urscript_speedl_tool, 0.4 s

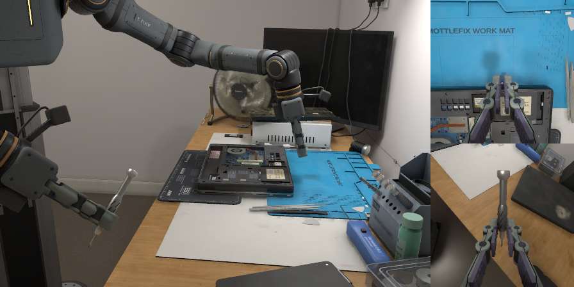R -164 272 517, 66 68 30, 60 -25 -76, 13. L 229 335 1010, 26 96 -3, -8 -1 -100, 3. Camera 427, 0 30 95, 100 0 0

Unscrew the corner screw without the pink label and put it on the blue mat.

speedl(in_tool([0.000, 0.000, 0.000, 0.00, 0.00, 0.00]), a=5) # right
rq_move(255) # right
speedl(in_tool([0.099, -0.044, 0.098, 0.00, 0.13, 0.00]), a=5) # left
rq_move(246) # left
